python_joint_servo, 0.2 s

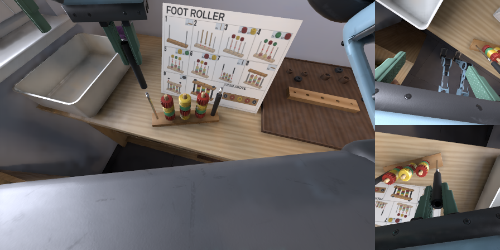R joints 145 -3 -86 75 -69 98 -99, 462 87 1034, 0 0 -100, 1 100 0, 16. L joints 150 47 -89 89 -67 115 -133, 498 295 1085, -9 0 -100, 0 -100 0, 110. Torso joints 324. Base. Head -6 63. Camera 203 -6 1204, 45 -4 -89, -10 -100 0
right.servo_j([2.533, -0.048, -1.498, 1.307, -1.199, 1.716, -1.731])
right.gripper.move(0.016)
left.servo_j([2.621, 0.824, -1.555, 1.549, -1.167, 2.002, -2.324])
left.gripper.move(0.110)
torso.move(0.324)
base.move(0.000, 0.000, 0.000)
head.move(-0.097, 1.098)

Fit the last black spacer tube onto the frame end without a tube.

right.servo_j([2.517, -0.038, -1.504, 1.332, -1.206, 1.702, -1.720])
right.gripper.move(0.011)
